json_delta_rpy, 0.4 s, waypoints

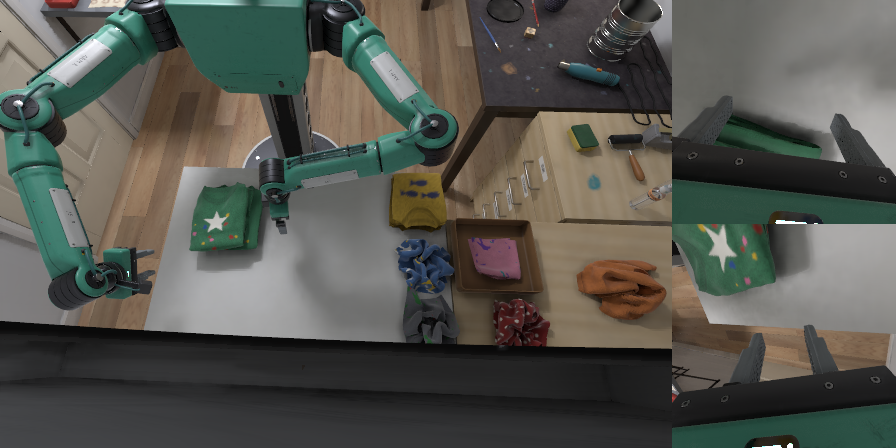R 673 -228 159, -48 4 -88, 88 2 -48, 44. L 486 89 92, 0 -7 -100, 99 16 -2, 110. Base. Camera 866 277 970, -37 -3 -93, -5 100 -1

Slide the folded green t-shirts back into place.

{"right": {"position": {"x": 24.7, "y": -1.3, "z": -9.0}, "rotation": {"roll": -0.5, "pitch": 5.4, "yaw": 0.3}}, "left": {"position": {"x": -1.6, "y": -40.1, "z": -56.0}, "rotation": {"roll": -0.4, "pitch": -0.5, "yaw": -6.2}}, "base": {"forward": 0.0, "left": -0.2, "turn_left": 0.0}}
